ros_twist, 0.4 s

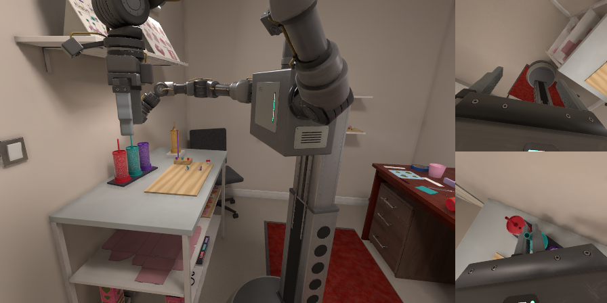R 724 -521 1132, 64 19 -74, 28 -96 0, 7. L 546 321 1301, 0 0 -100, 0 -100 0, 110. Base. Camera 461 806 1380, -21 -93 -28, -98 22 2

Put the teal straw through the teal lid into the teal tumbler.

right_twist: {linear: {x: 0.001, y: 0.000, z: -0.152}, angular: {x: 0.00, y: 0.00, z: 0.00}}
right_gripper: {position: 0.005}
left_twist: {linear: {x: 0.000, y: 0.000, z: 0.000}, angular: {x: 0.00, y: 0.00, z: 0.00}}
left_gripper: {position: 0.110}
cmd_vel: {linear: {x: 0.000, y: 0.000}, angular: {z: 0.000}}
